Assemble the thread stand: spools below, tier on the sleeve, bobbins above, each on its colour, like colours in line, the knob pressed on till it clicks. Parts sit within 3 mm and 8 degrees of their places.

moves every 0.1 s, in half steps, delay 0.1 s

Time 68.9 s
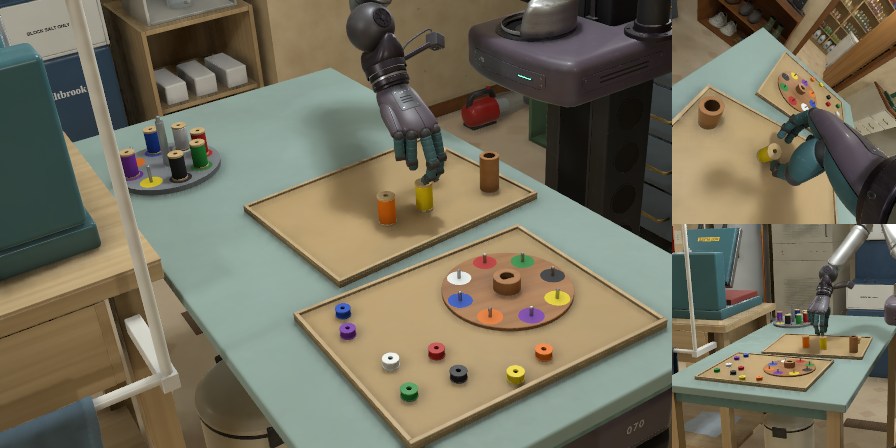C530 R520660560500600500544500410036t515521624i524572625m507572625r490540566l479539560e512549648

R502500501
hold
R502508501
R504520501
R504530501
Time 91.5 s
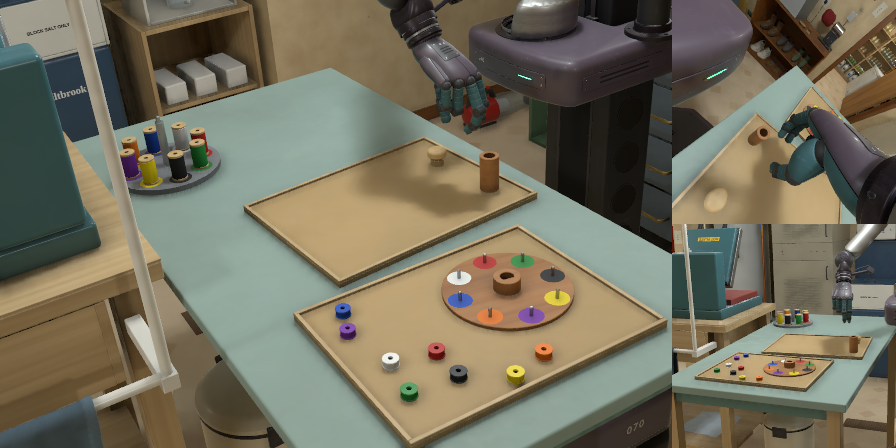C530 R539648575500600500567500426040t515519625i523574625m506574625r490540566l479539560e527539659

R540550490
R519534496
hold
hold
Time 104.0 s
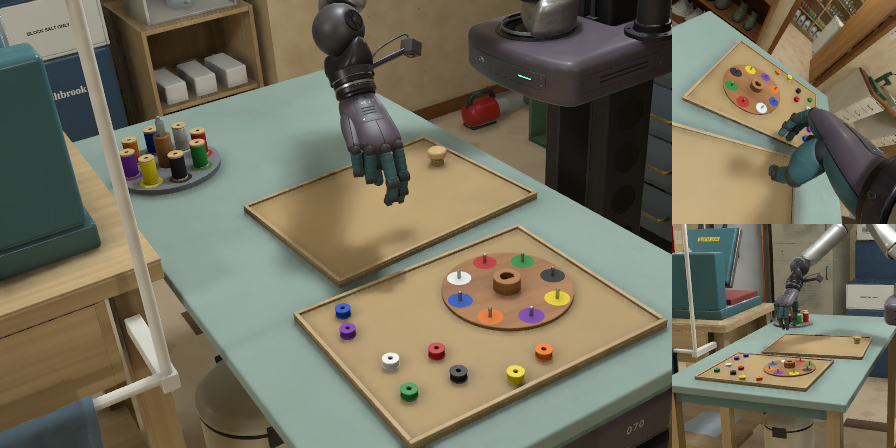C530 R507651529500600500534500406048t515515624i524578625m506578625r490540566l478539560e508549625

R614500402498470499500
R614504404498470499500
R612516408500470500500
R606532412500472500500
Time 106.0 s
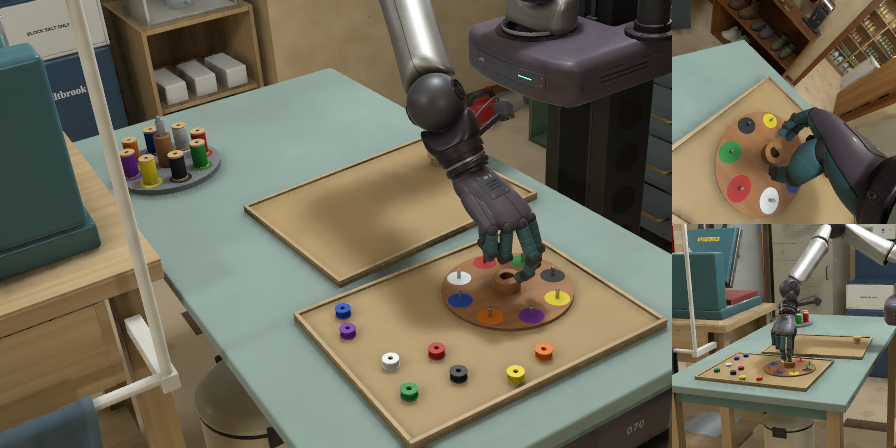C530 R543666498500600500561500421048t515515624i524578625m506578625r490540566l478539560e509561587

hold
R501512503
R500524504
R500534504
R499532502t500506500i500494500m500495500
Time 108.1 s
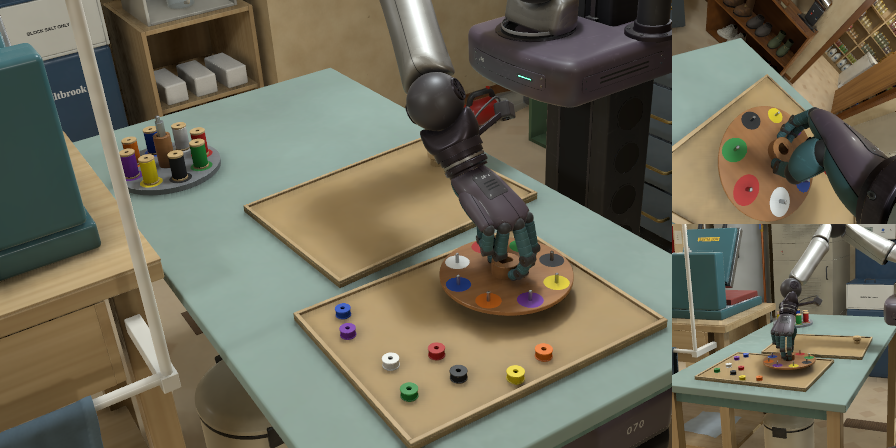C530 R542661499500600500556500417031t515525624i524570625m506571625r490540559l479539554e512554591

R443380553500528500500
R425402568500528500500r499501498l500501499
R409432583500528500500
R399460592500528500500
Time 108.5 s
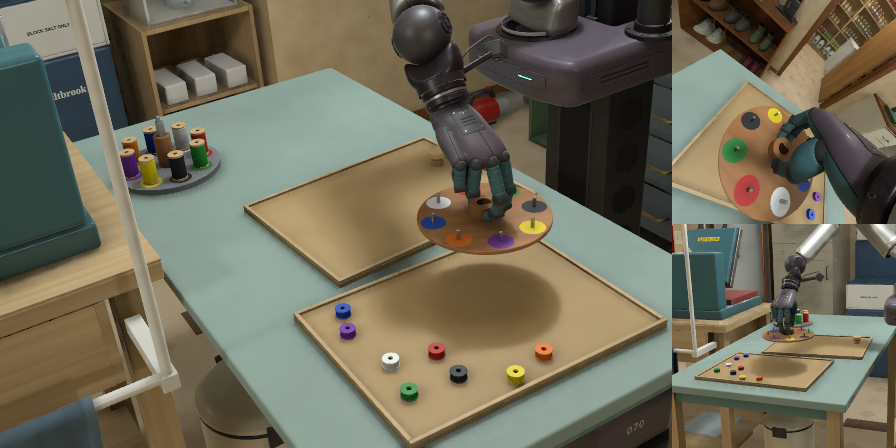C530 R535644505500600500544500410031t515525624i524570625m506571625r490541557l479540552e516544602

R394480599500530500500t503521494r500502499l500501499
R391492600500530500500
R390496599500530500500
R390498599500528500500
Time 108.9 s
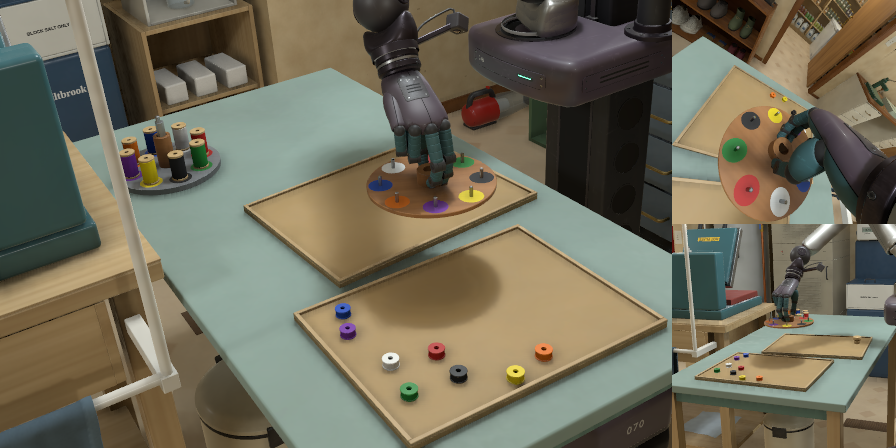C530 R516639522500600500527500404031t515525624i524570625m506571625r490543556l478542551e517539622

R390498599500528500500
R390500599500528500500
R390500599500528500500
R390498599502528501500
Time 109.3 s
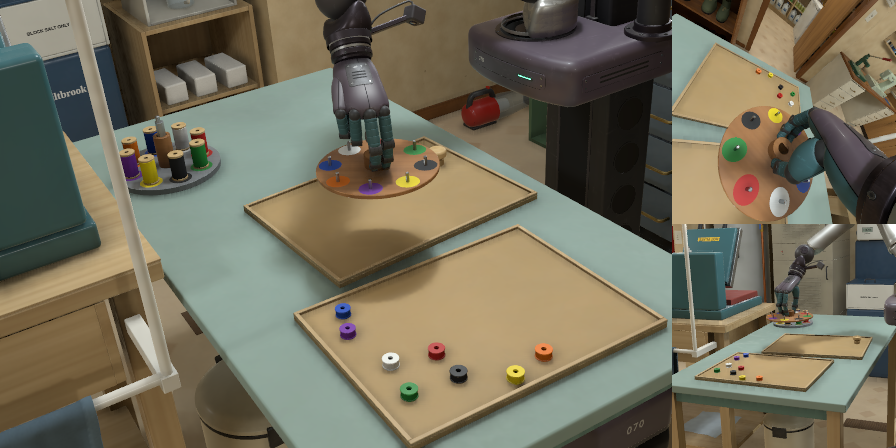C530 R498639537500600499511499401031t516525624i524571625m506571625r490543556l478542551e517539635

R390498599502530501500
R390498599502530501500
R391500600500530500500
R390498599500528500500
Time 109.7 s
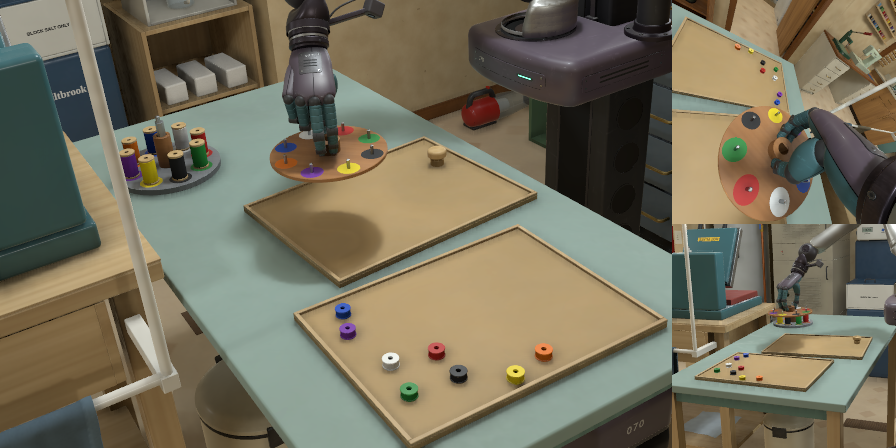C530 R480639553500600500495500400031t516525624i524571625m506571625r490543556l478542551e518540644

R391498600500528500500
R390498599500528500500
R390498599500530500500
R390498599500530500500
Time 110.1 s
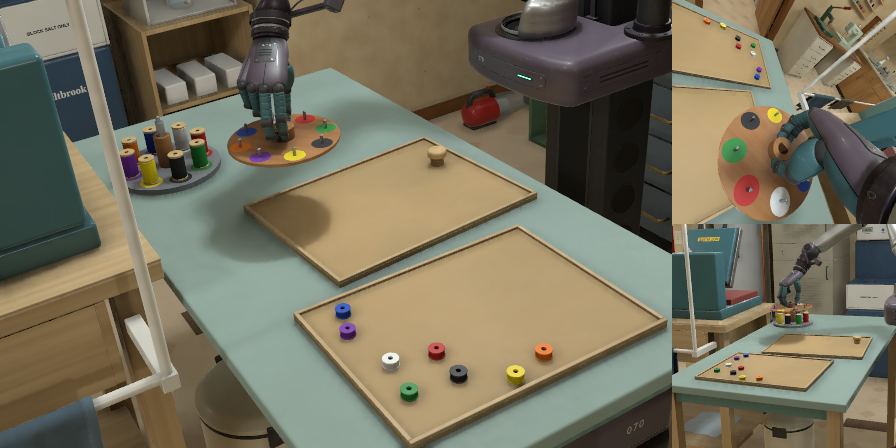C530 R464639567500600500481500402030t516525624i524571625m506571625r490543556l478542551e518543650

R391500600502530501500
R392498598502528501500
R390498597501528503500
R390498597499528502500
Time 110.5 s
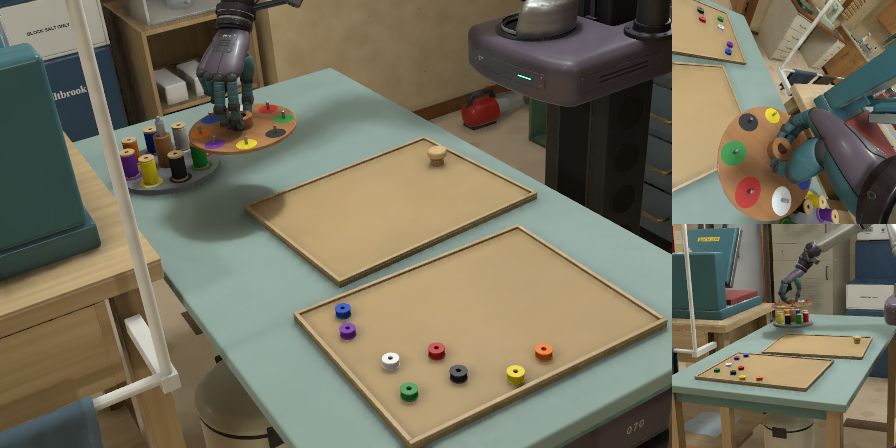C530 R446639583501600500465500406030t516525624i524571625m506570625r490543556l478542551e517546654

R390498597499530502500
R392498598500530500500
R392500598500530500500
R393502596502528501500
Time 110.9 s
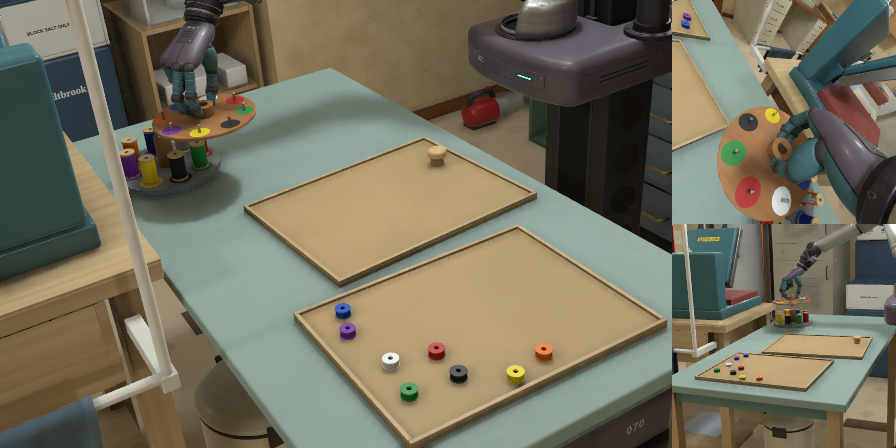C530 R426639601500600499449500414030t516525624i524571625m506570625r490543556l478542551e511554657

R397508591502526501500
R409514581502522501500
R428520565
R451526545499508502500
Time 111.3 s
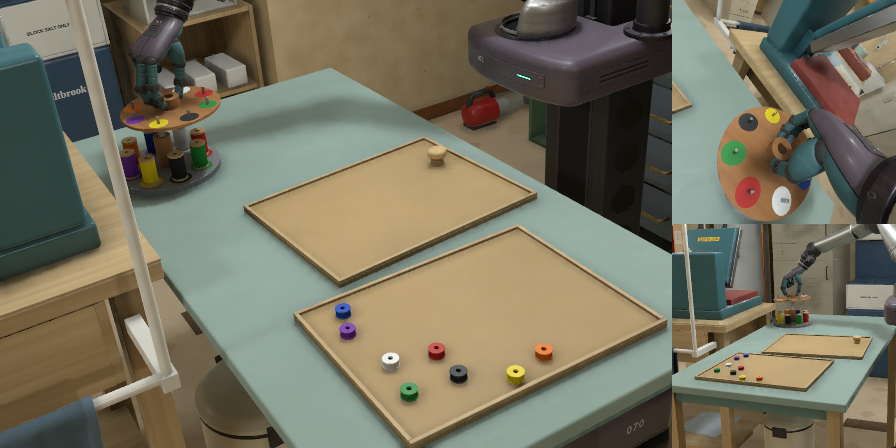C530 R409641615501600500437500422030t516525624i524571625m506570625r490543556l478542551e505563656

R470522527499504502500
hold
R497506503
R502500501
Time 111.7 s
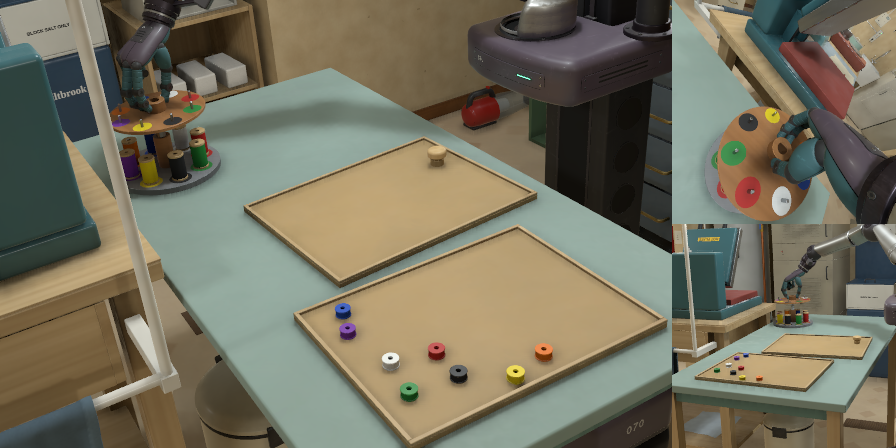C530 R404645620501600499435500424030t516525624i524571625m506570625r490543556l478542551e503568656

Rt501520494m500490496
hold
hold
R503496499
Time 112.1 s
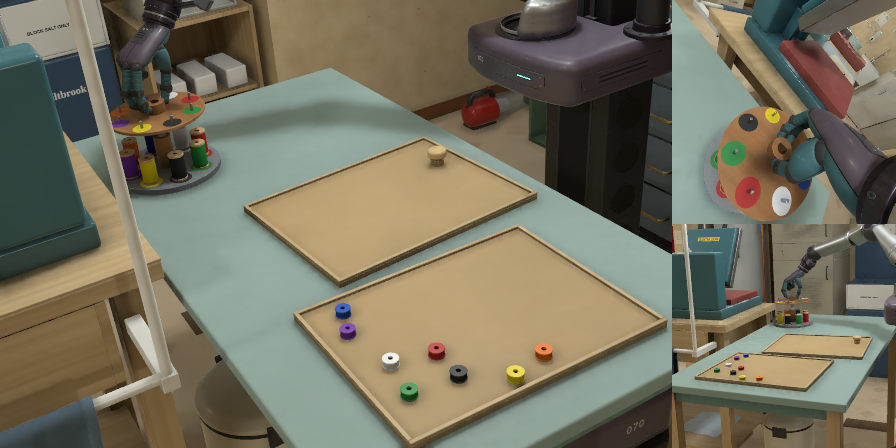C530 R404645620500600500435500424030t516525624i524570625m506570625r490543556l478542551e503568656

R503496497
R504494495
hold
hold
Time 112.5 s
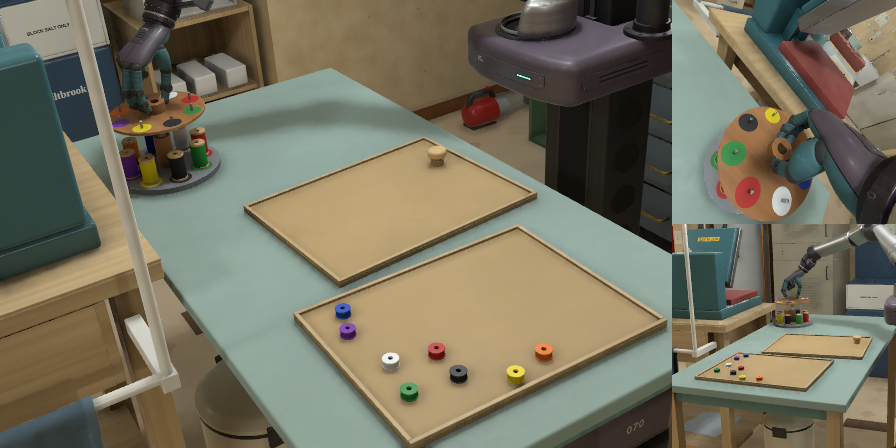C530 R404645620500600500435500424030t516525624i524570625m506570625r490543556l478542551e503568656

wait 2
R502498501500504500500
R504498501500506500500
R504498501500510500500
R504498500500510500500
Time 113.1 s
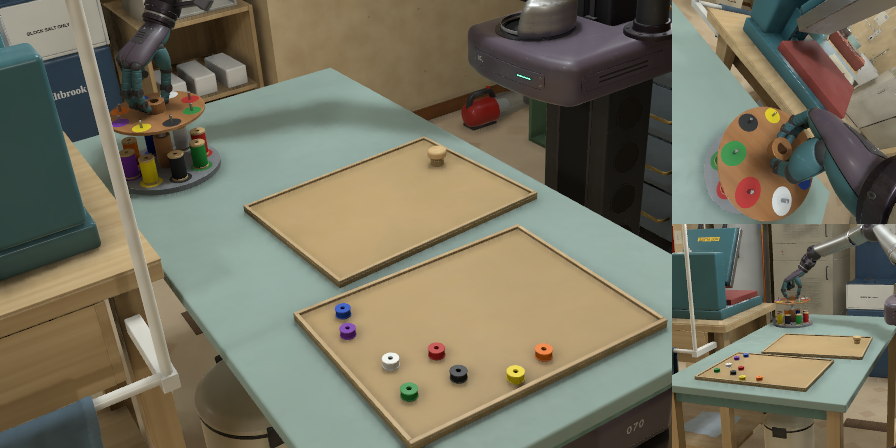C530 R404645619500600500434500425030t516525624i524570625m506570625r490543556l478542551e503568656

R503498499500512500500
R503498499502510501500
hold
R503498499
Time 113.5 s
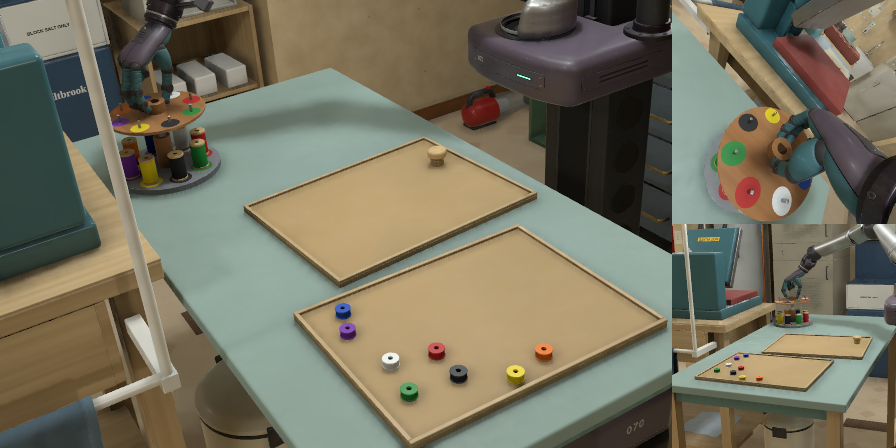C530 R404645620500600500429500429030t516525624i524570625m506570625r490543556l478542551e504565655

hold
hold
hold
Rt500520495i498489497
R502502501
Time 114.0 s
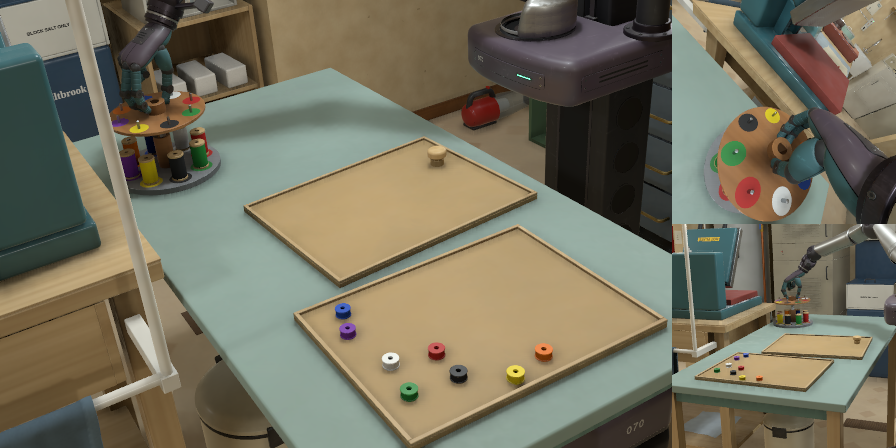C530 R404645619500600500429500430030t516525624i524570625m506570625r490543556l478542551e504565655

R502506501
R503510499
R503512499
R503514499
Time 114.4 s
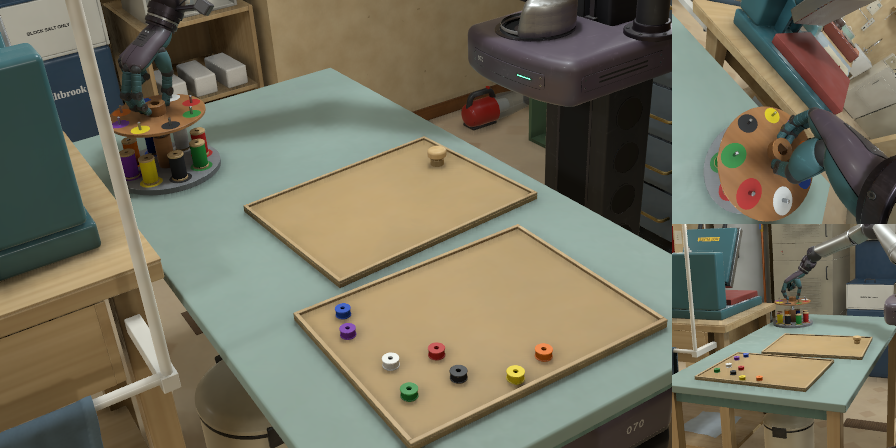C530 R404647620500600500429500430030t515525624i524570625m506570625r490543556l478542551e503566655

R503514499
R503514499
R503512499
R503512499
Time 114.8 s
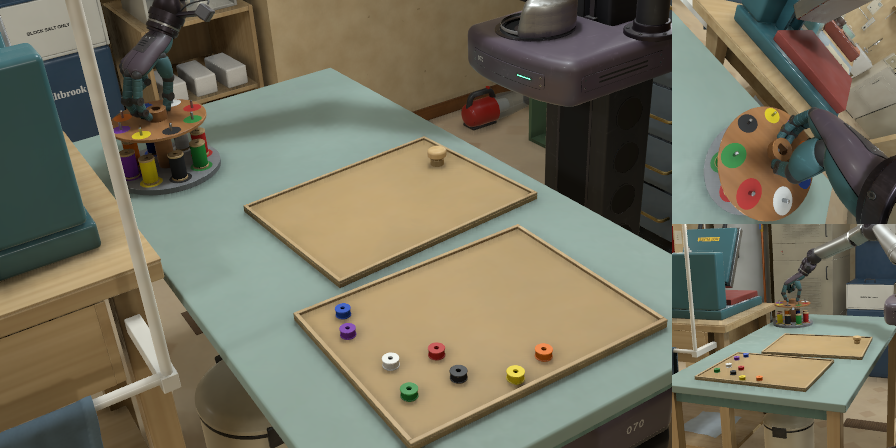C530 R404649619500600500429500430030t515525624i524570625m506570625r490543556l478542551e503567655

R503512499
R502512501t502521494m500491497
R502512501
R502512501
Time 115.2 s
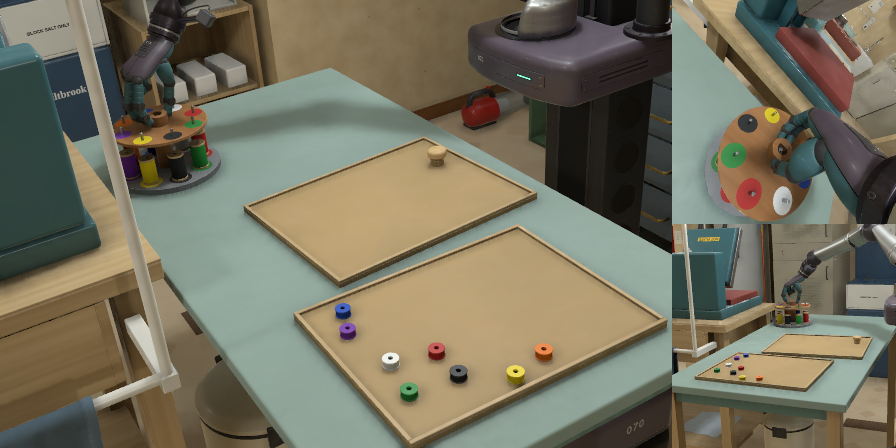C530 R404652619500600500429500430030t515525624i524570625m506570625r490543556l478542551e502568655

R502514501
R503514499
R503514499
R503512499
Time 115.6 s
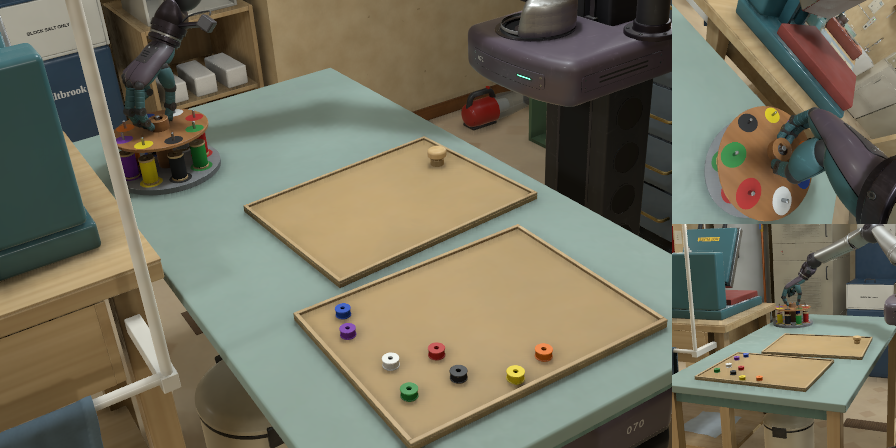C530 R404654619500600500429500430030t515525624i524570625m506570625r490543556l478542551e502570655

hold
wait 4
R504500501
hold
hold
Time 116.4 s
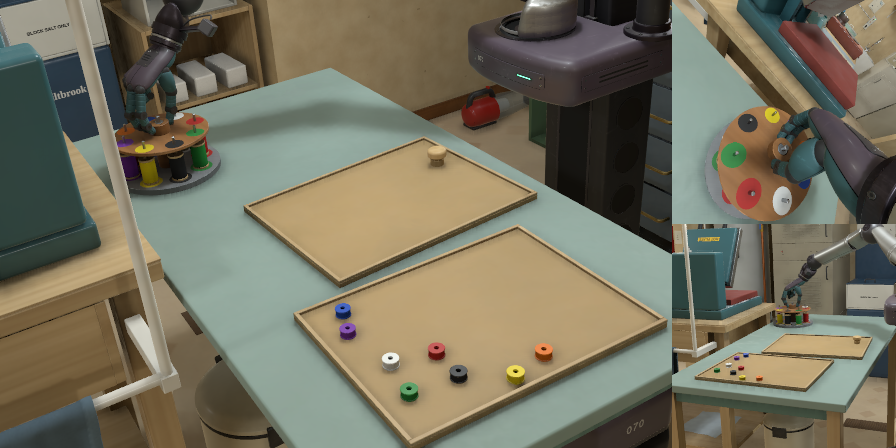C530 R404655619500600500429500430030t515525624i524570625m506570625r490543556l478542551e502570655

hold
Rt502515496i499493498m500494498
R502498501t501504499i500498499m500498499
Rt500499500i500501500m500501500
R503494499t500496500i500503500m500503500
R503472497t499494500i500505500m500505500
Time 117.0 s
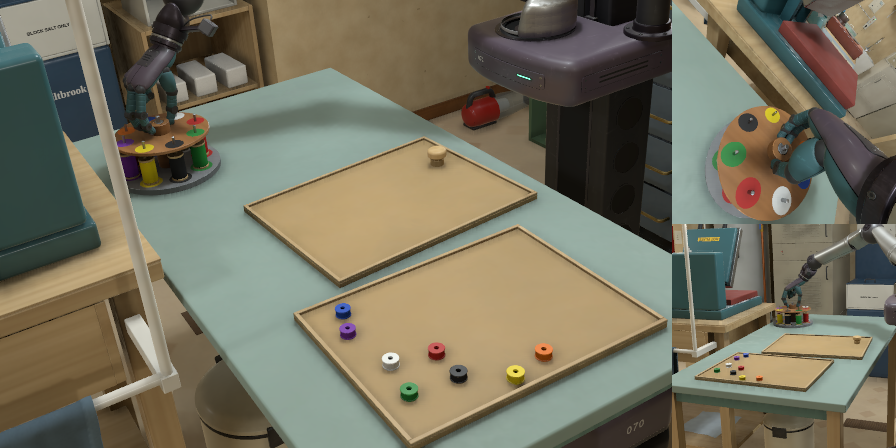C530 R404655620500600500429500430033t515524624i524571625m506571625r490543556l478542551e502570656

R508450490500498500500t500491500i500508500m500508500r500499502l500499501e510480502
R526440461500490500500t500494500i500504500m500505500r500498506l501498505e516464497
R549446427500480500500t500497500r500498504l500498504
R568460395500474500500r500498507
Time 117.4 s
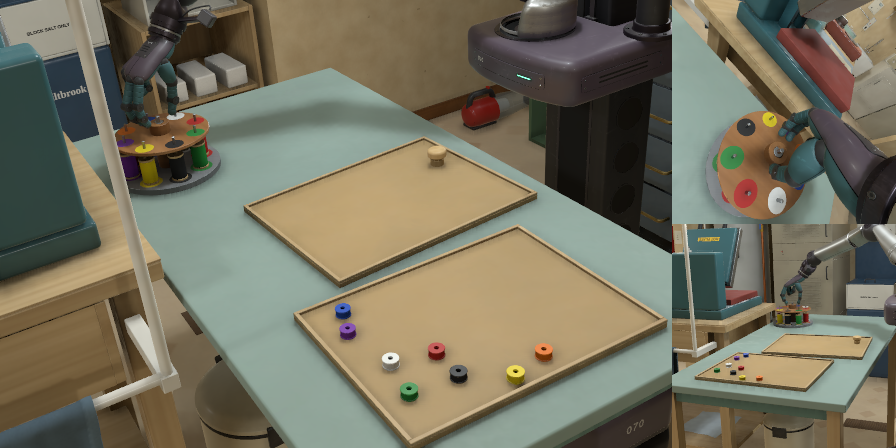C530 R405650618500600500430500429048t515516624i524578625m506578625r490542558l478540552e503567656

R576476379500470500500l501500505
R579488376500470500500r500499505l501500504
R579496376498470499500r500500502l501500504
R579496376498472499500r500500501
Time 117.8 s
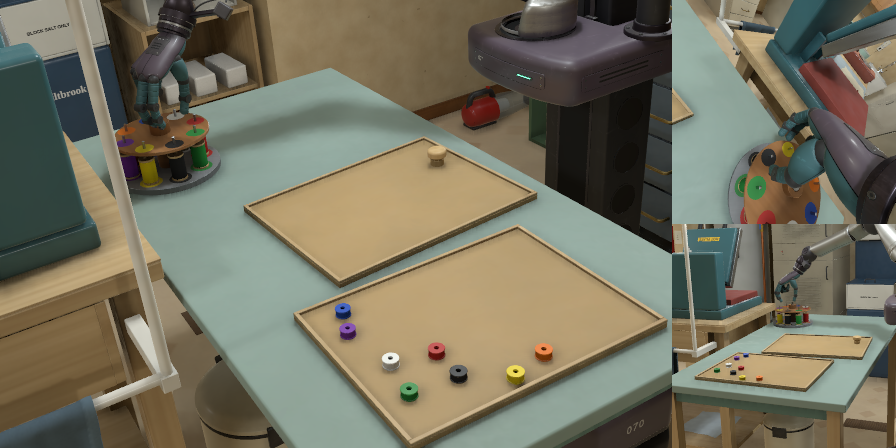C530 R416645601500600500441501419048t515515624i524578625m506578625r490540565l479539558e506560653

R581498377498472499500t500505500i500496500m500495500
R581498377500472500500m500490500
R582498375500470500500t500505500m500496500
R579498376500470500500t500504500i500496500m500496500
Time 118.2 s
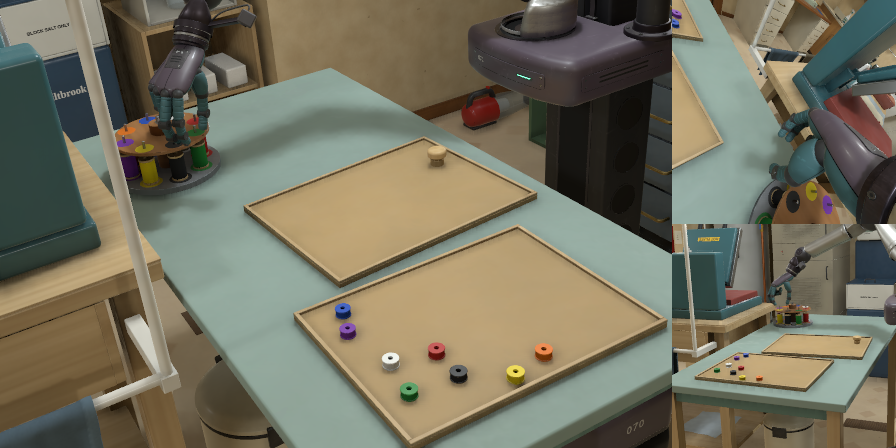C530 R430645578500600500457500410039t515519624i524574625m506572625r490540566l479539560e506555646

R579498376500470500500t500504500m500498500
R579498376500470500500t500504500i500496500
R579498376500470500500t500501500i500501500m500501500
R581498377498472499500t500506499i500498500m500498500r500500499l500500499
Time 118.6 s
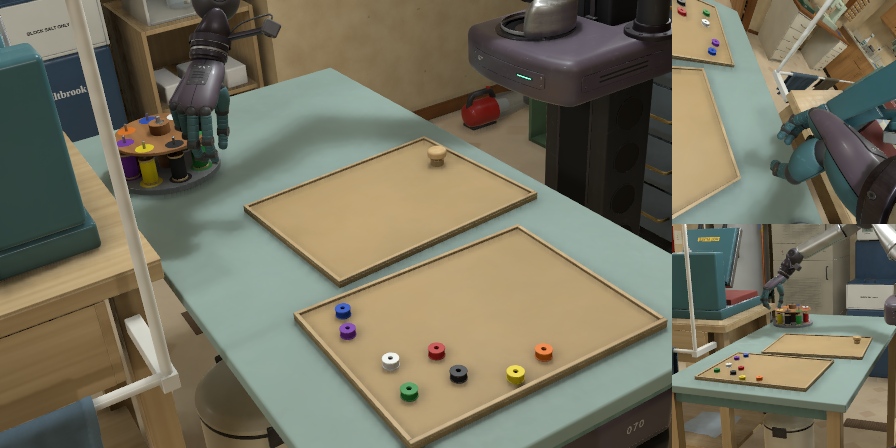C530 R442645558500600500472500404032t515523624i524570625m506569625r490540566l479539560e505554637

R580498379498472499500t500501500m500499501r500500501l500499500
R579498378498472499500t500507499i499497500m500497500r500500499l500500499
R579498378500470500500t500499500i500499500m500500501r500500501l500500501
R579498376499470502500
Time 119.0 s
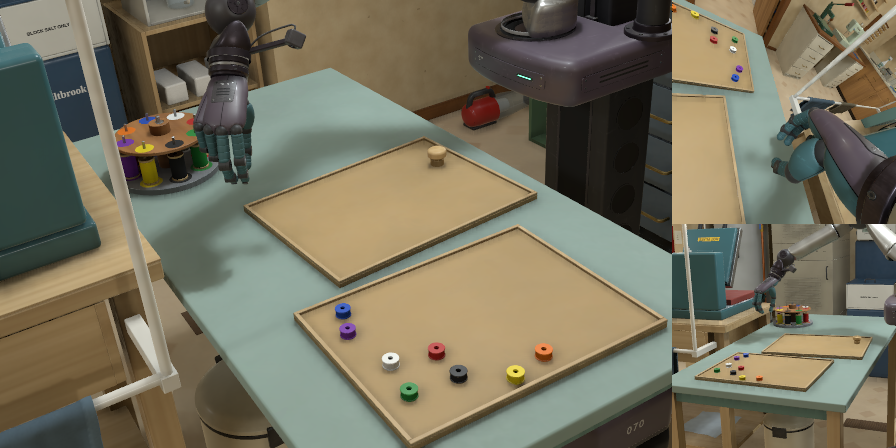C530 R454645538500600500488500401026t515528624i523569625m506568625r490540566l479539559e504554626

R579498376499470502500t500497501m500501500
R581498377500472500500
R579498378500472500500
R580498379500472500500
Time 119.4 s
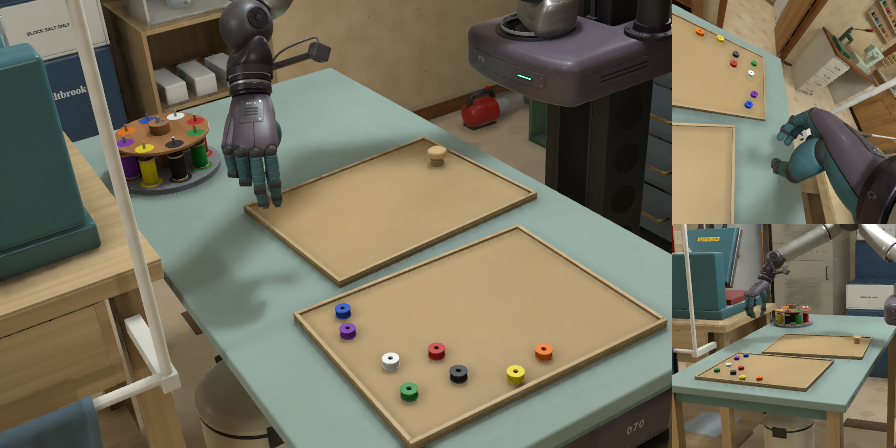C530 R465645521500600500503500400029t515525624i524569625m506569625r490540566l479539560e503556617

R579498378498470499500
R579498378498470499500
R579498378498470499500
R578500380499472502500
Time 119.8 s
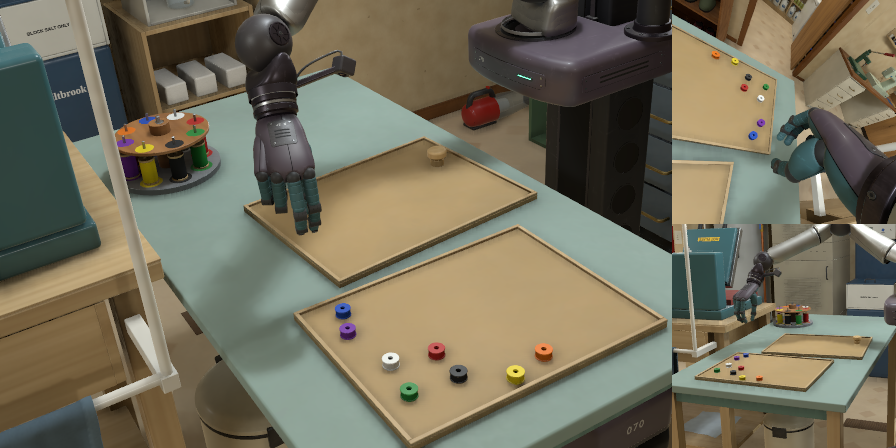C530 R478645501500600500519500402029t515525625i524569625m506569625r490540566l479539560e503561602

R580502381499472502500
R577516382499472502500
R575532387498472499500
R566560401498476499500
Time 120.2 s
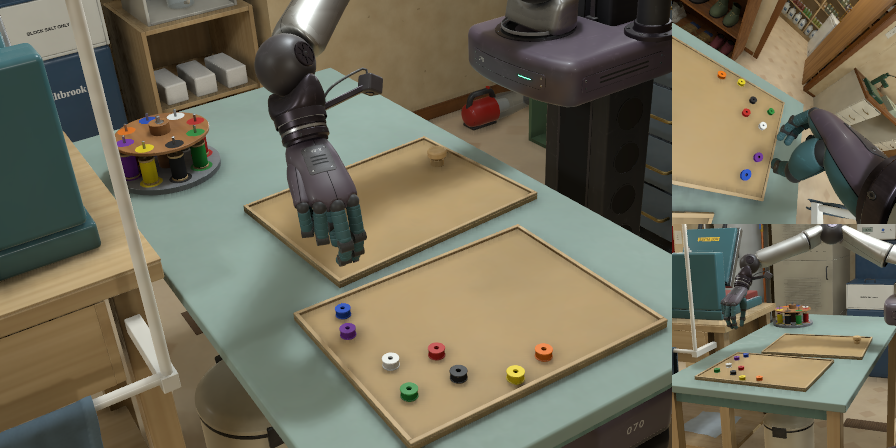C530 R492646478500600500536500407029t515525625i524569625m506569625r490540566l479539560e508571580

R555584418498480499500
R539596442
R524598464
R513582482
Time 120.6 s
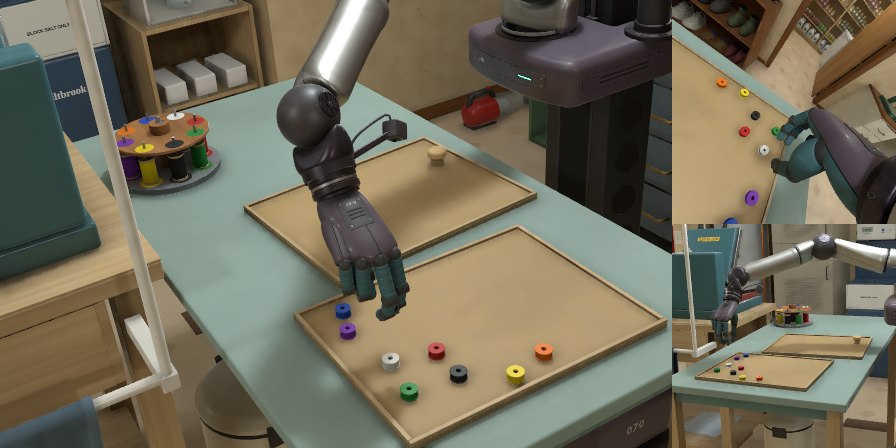C530 R500659465501600500546500411029t515525625i524569625m506569625r490540566l479539560e512586568

R507562494
R504536500
hold
hold
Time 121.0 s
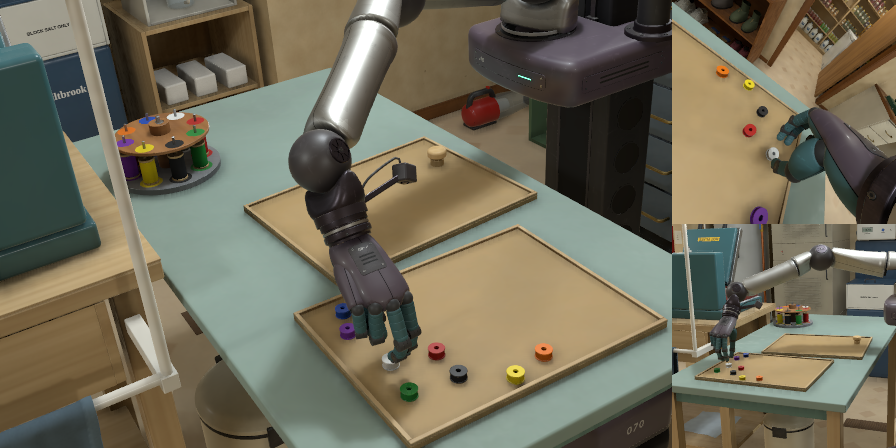C530 R501669463500600500546500411029t515525625i524569625m506569625r490540566l479539560e513591566

hold
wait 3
R498496506
hold
hold
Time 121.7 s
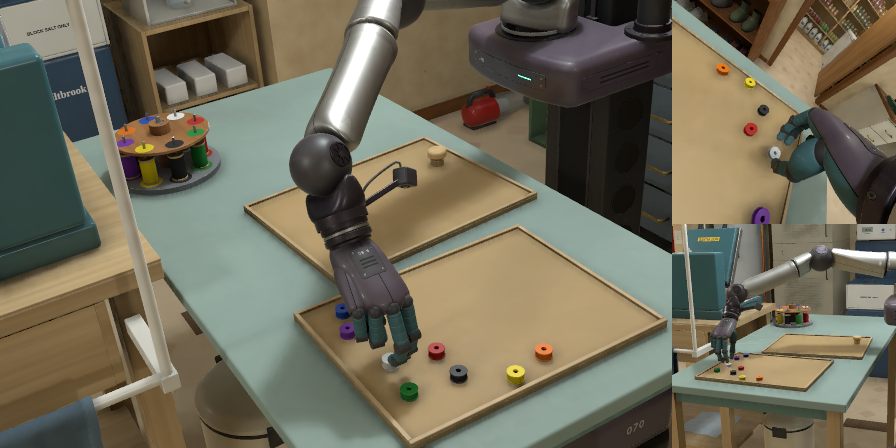C530 R501669463500600500546500411029t515525625i524569625m506569625r490540566l479539560e513591566

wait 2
R501508503
R501518503
R501526503
R501524503t500506500i500496501m500495500
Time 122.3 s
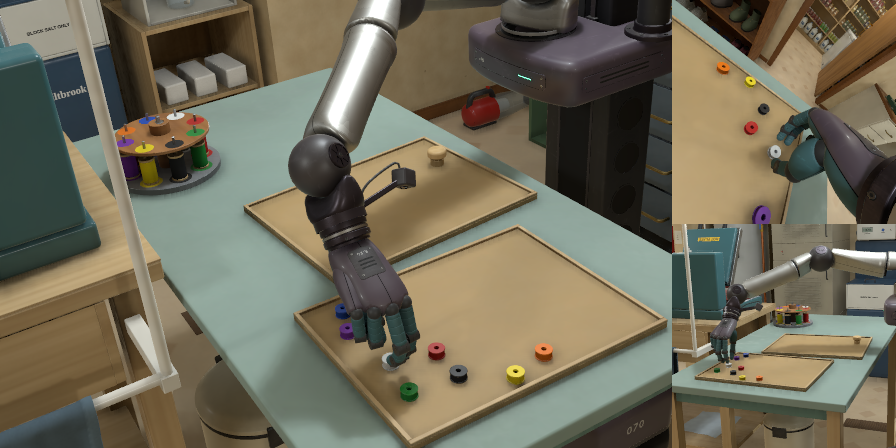C530 R501671463500600500546500411029t515525625i524569625m506569625r490540566l479539560e513592566

R501518503i500492501
R501512503t500506500i500496500m500495500
Rt500504500i500495500m500495500
Rt500504499i500497499m500498499r500500499l500500499
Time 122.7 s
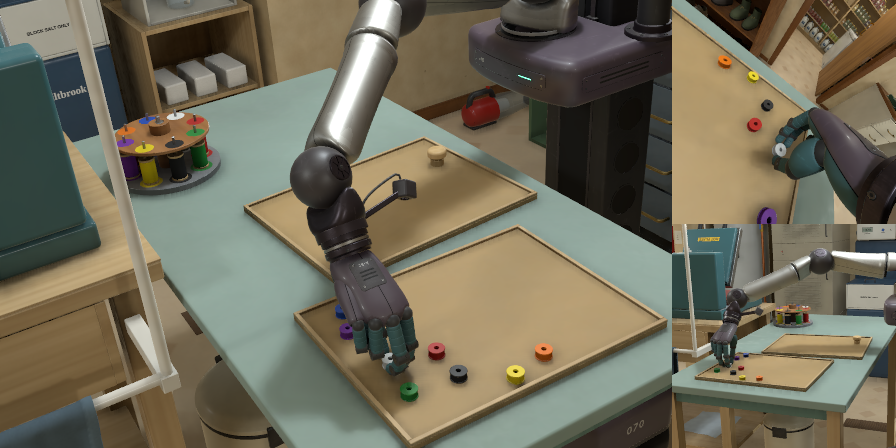C530 R501674463500600500546500411018t515531625i524563626m506564625r490540566l479539560e513594566

Rt501509497i499495498m500497498r500500497l500500497
Rt501514496i499494498m500495498l501500497
Rt501513496m500495498r500500497
Rt500510497m500496499r500500497l501501497
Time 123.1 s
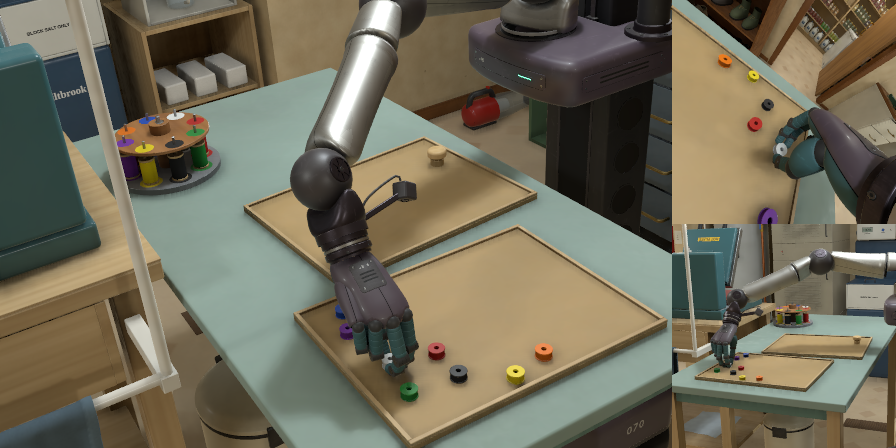C530 R501675463500600500546500411015t515533624i524562625m506563625r490540564l479539558e513594566

Rt500509497r500500497
Rr500500497
R500482504500502500500r500500497l500500498e495498502
R500458504500504500500
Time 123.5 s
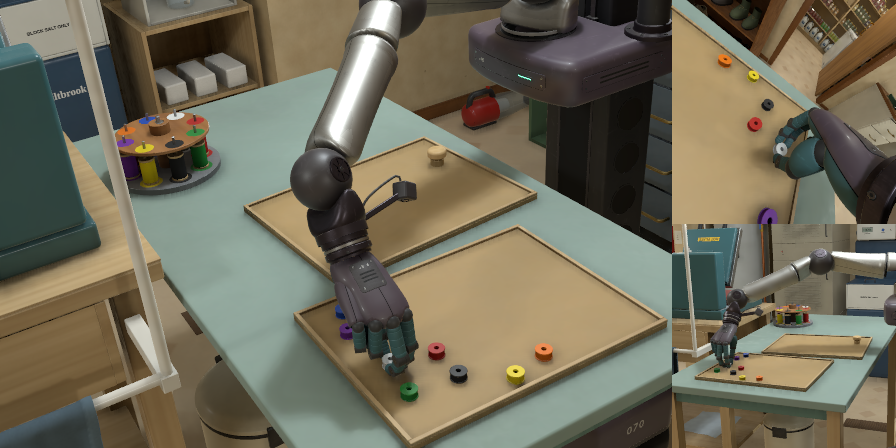C530 R501675463500600500546500411015t515533624i524562625m506563625r490540560l479540555e513594566

R496422511500510500500m500495498r500501497l500500498
R490388520500516500500
R482374542500520500500
R466376566500524500500r500501499l500501499
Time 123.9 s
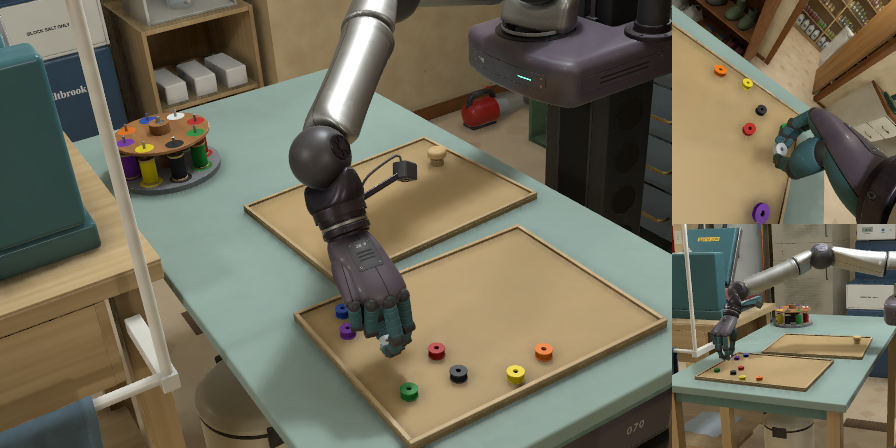C530 R501665464500600500542500409015t515533624i524562625m506563625r490541558l479540553e511587569

R454400594500524500500
R442428613500526500500t501511497r499501499l500501499
R435458627500526500500i499494498r499501499l500501499
R432478635501526498500
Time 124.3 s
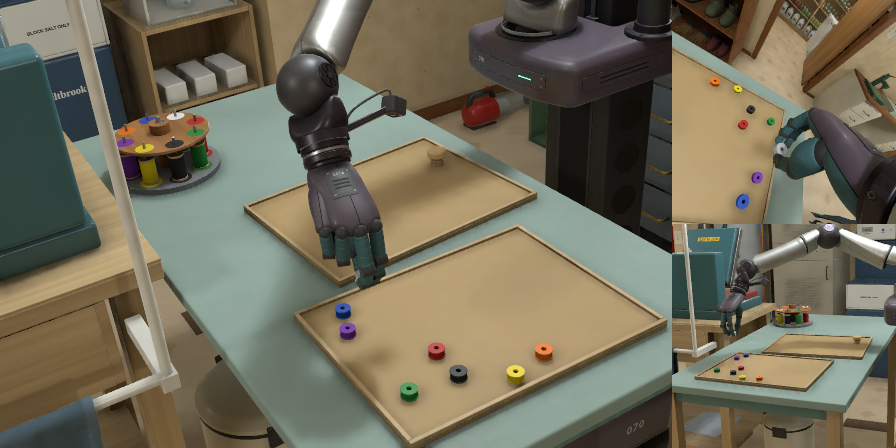C530 R493647479500600499528499404015t515533624i524562625m506563625r490542557l478541552e507565587

R428492638501526498500r500502499
R428496638501524498500
R428498638502524501500
R428498638502524501500t501509497i499495498
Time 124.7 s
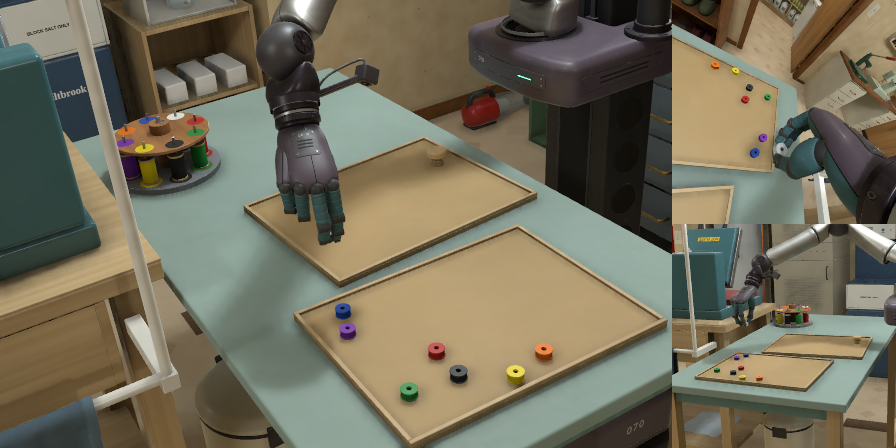C530 R482645498500600499515499401014t515533624i524561625m506563625r490543556l478542551e505559601

R430498638500526500500t501507498i499496499m500496499
R430500638500526500500
R428500638500526500500
R428500638500526500500
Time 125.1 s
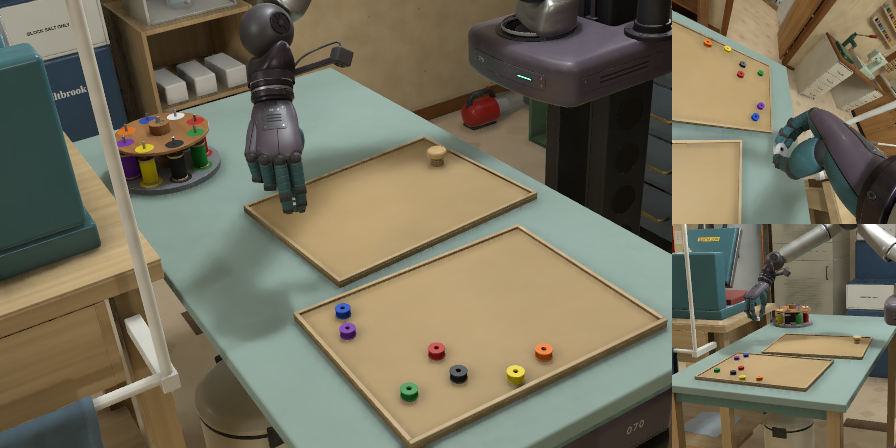C530 R471645520500600499501499400015t515532624i524562625m507563625r490543556l478542551e505554617

R428498638500526500500
R428498638502526501500
R429498636502524501500
R429500636502524501500e511504579
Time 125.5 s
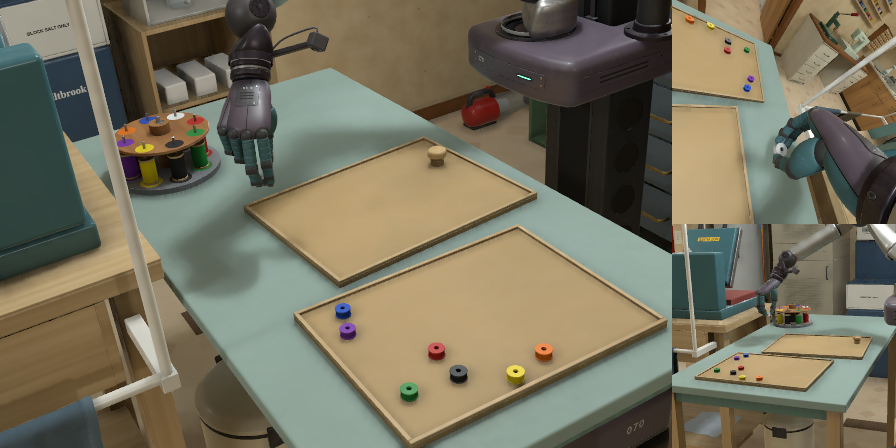C530 R457645544500600500485500401015t515532624i524562625m507563625r490543556l478542551e507551635

R429500636500524500500
R428500638500526500500
R428498638500526500500
R431498636500526500500
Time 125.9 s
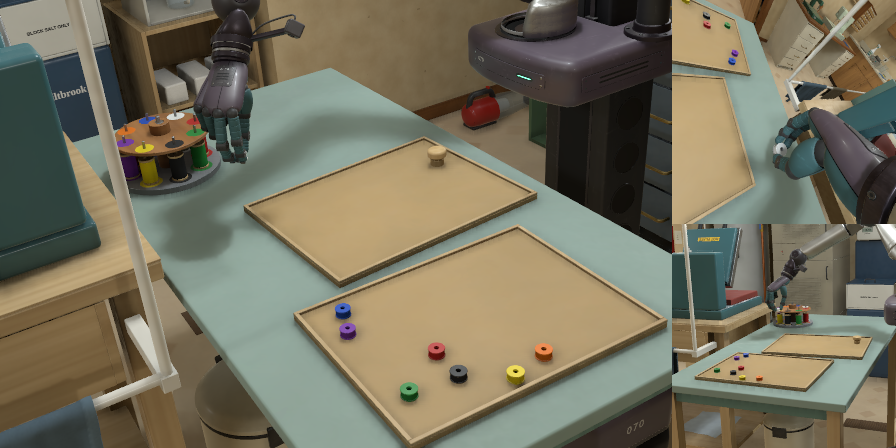C530 R447646563500600500473500404015t515532624i524562625m507563625r490543556l478542551e508552644

R431498636500526500500
R431500636500526500500
R429500636502526501500
R429500636502526501500
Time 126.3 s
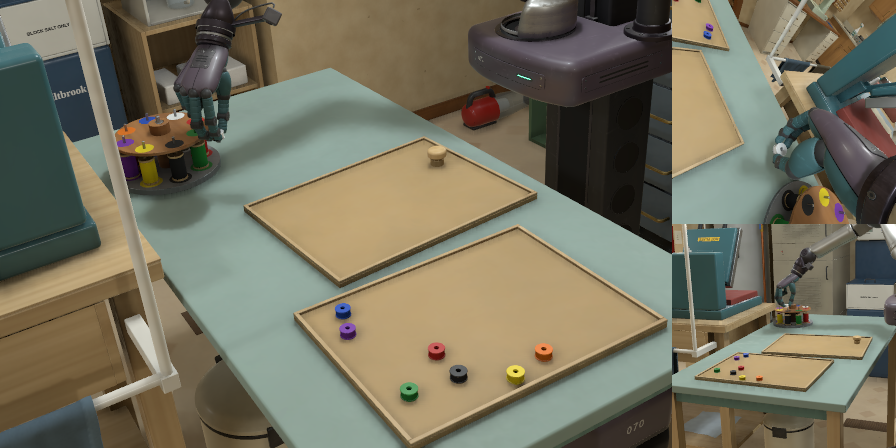C530 R436645585500600499460499409015t515532624i524562625m507563625r490543556l478542551e510554654

R430500634502526501500
R429498636500526500500
R429500636500524500500
R430502634500524500500
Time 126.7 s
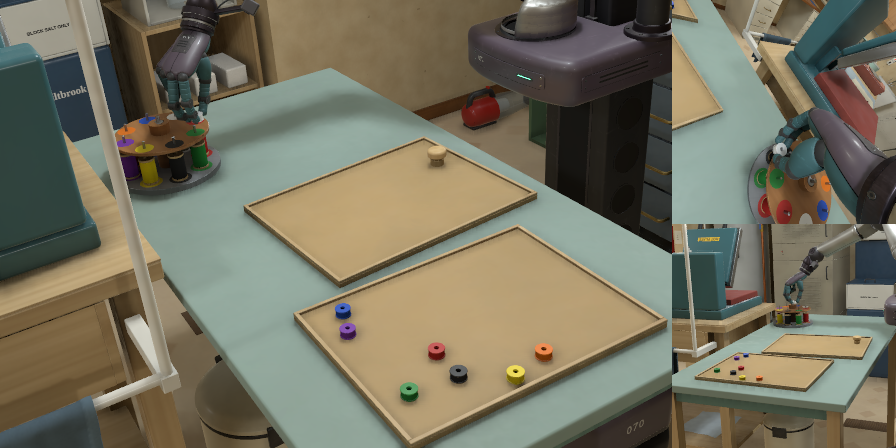C530 R424646607500600500447500415015t515532624i524562625m507563625r490543556l478542551e511557660

R435506627500522500500
R441514617500520500500
R454520594500514500500
R469528565
